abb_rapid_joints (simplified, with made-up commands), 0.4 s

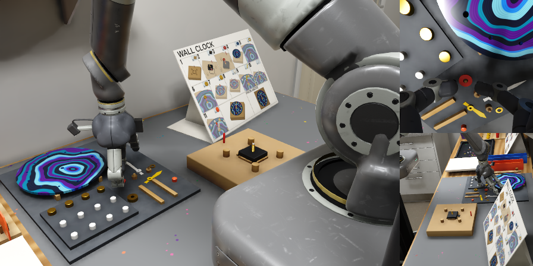R joints -19 49 -16 99 11 41 13, 619 63 33, 0 0 -100, 84 -54 0, 25, tips 0 -25 158, 30 124 157, 0 23 161, -30 125 157. Torso joints 797. Base. Camera -107 379 529, 71 -55 -44, -62 -79 -1
MoveAbsJ [-19.0,48.8,-16.2,98.9,10.6,40.9,12.7], v10, fine, tool0;
g_MoveTo 25.2;
Set_thumb [0.0,-25.3,157.9];
Set_index [30.3,124.3,157.4];
Set_middle [0.0,23.1,160.6];
Set_ring [-30.3,124.7,156.8];
Set_torso [797.0];
Set_base [0.0,0.0,0.0];

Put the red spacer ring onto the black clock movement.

MoveAbsJ [-18.5,50.2,-15.7,98.7,11.5,39.5,12.7], v40, fine, tool0;
Set_thumb [0.0,-25.4,157.8];
Set_index [30.3,123.5,157.5];
Set_middle [0.0,23.2,160.5];
Set_ring [-30.3,124.7,156.9];
